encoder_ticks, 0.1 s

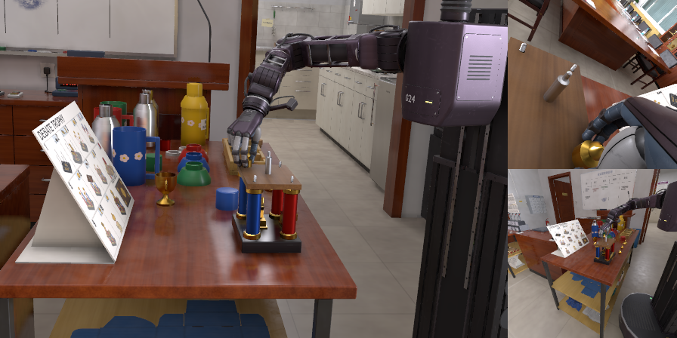R joints 81 69 -98 121 63 -44 25, 449 -193 927, 0 -1 -100, 81 58 -1, 28, tips 13 19 105, 20 59 105, 5 59 105, -8 34 48, -18 34 43. Torso joints 682. Base. Camera 1051 1065 1245, -43 -87 -23, -90 43 5
2966,2837,938,3425,2765,1548,2336,28,13,19,105,20,59,105,5,59,105,-8,34,48,-18,34,43,682,0,0,2048

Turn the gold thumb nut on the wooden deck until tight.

3015,2821,891,3328,3088,1592,1860,29,12,18,105,20,59,105,5,59,105,-8,34,51,-18,33,46,683,0,0,2048
